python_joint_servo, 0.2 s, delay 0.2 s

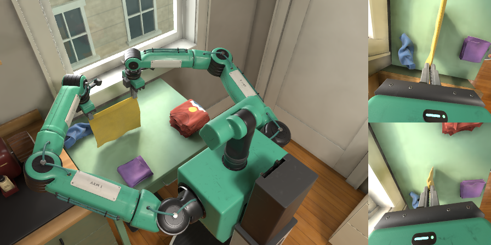R joints 106 13 -91 74 100 -91 -30, 671 1 998, 11 5 -99, -99 -1 -11, 5. L joints 115 38 -105 84 -71 85 -47, 675 223 998, 10 -10 -99, -99 1 -10, 4. Torso joints 490. Base. Camera -248 470 1912, 51 -44 -74, -64 -77 1
right.servo_j([1.851, 0.231, -1.589, 1.283, 1.748, -1.591, -0.522])
right.gripper.move(0.005)
left.servo_j([2.002, 0.667, -1.829, 1.462, -1.243, 1.484, -0.821])
left.gripper.move(0.004)
torso.move(0.490)
base.move(0.000, 0.000, 0.000)

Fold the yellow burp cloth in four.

right.servo_j([1.823, 0.295, -1.606, 1.479, 1.678, -1.523, -0.397])
right.gripper.move(0.006)
left.servo_j([1.992, 0.751, -1.848, 1.653, -1.328, 1.391, -0.720])
left.gripper.move(0.000)
